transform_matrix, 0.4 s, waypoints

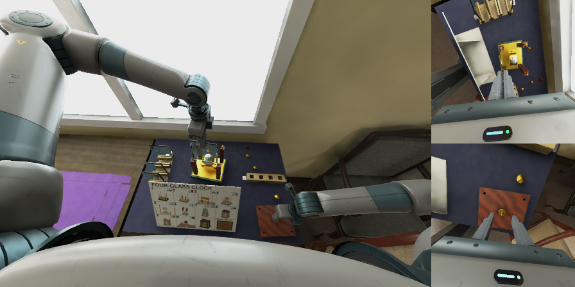R 265 -299 866, 0 0 -100, 9 -100 0, 50. L 478 80 1135, -1 0 -100, 99 -14 0, 5. Base. Camera 129 3 1636, 58 4 -81, 7 -100 0
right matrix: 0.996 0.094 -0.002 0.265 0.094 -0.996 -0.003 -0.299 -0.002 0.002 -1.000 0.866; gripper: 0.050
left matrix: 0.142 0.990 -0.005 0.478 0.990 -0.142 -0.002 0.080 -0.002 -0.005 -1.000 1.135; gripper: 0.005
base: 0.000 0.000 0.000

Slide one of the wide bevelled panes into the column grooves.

right matrix: 0.996 0.094 -0.002 0.264 0.094 -0.996 -0.004 -0.298 -0.002 0.003 -1.000 0.866
left matrix: 0.142 0.990 -0.005 0.479 0.990 -0.142 -0.002 0.080 -0.002 -0.005 -1.000 1.125; gripper: 0.000
base: 0.000 0.001 0.001
